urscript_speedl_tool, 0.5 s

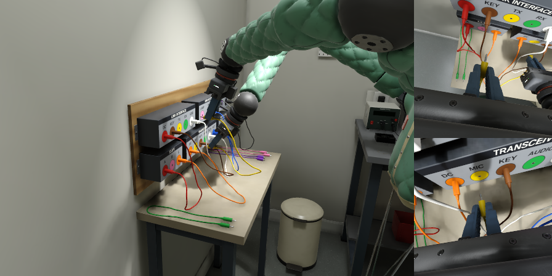R 26 379 1111, -55 81 22, 36 0 93, 11. L 11 218 919, -35 93 14, 37 0 93, 11. Base. Camera 1321, 0 30 95, 100 -1 0

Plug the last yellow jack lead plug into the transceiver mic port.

speedl(in_tool([-0.001, 0.001, 0.016, 0.00, 0.00, 0.00]), a=5) # right
rq_move(255) # right
speedl(in_tool([-0.001, 0.000, 0.017, 0.00, 0.00, 0.00]), a=5) # left
rq_move(255) # left
set_base([0.000, 0.000, 0.000])
